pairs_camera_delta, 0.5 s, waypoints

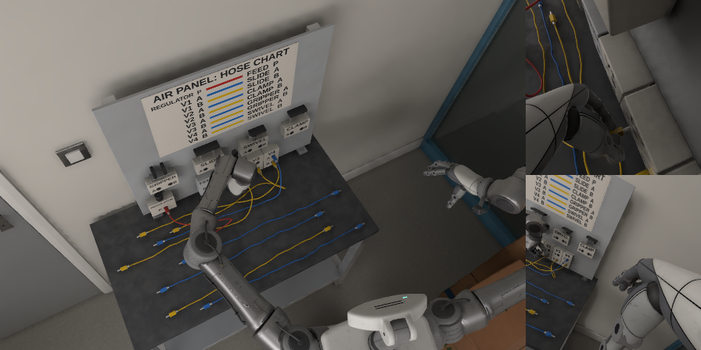R 548 43 1380, -29 37 88, -42 -88 24, 104, tips 9 -10 133, 25 112 135, 6 113 135, -11 113 131. L -70 21 1762, 38 -11 92, 69 -63 -36, 0, tips 18 -41 123, 19 -63 123, 7 -48 68, -11 -46 60. Base. Camera 1598, 2 -50 -87

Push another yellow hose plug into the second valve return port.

R: position x=+1 y=+0 z=+0 index index_x=+0 index_y=+0 index_z=+0 middle middle_x=+0 middle_y=+0 middle_z=+0 ring ring_x=+0 ring_y=+0 ring_z=+0 | L: position x=-1 y=-2 z=+1 rotation rx=+0.7 ry=-0.7 rz=+0.2 thumb thumb_x=+1 thumb_y=-11 thumb_z=-6 index index_x=+1 index_y=+10 index_z=-4 middle middle_x=+0 middle_y=+0 middle_z=+0 ring ring_x=+0 ring_y=+0 ring_z=+1 | base forward=+0 left=+0 turn_left=+0.0
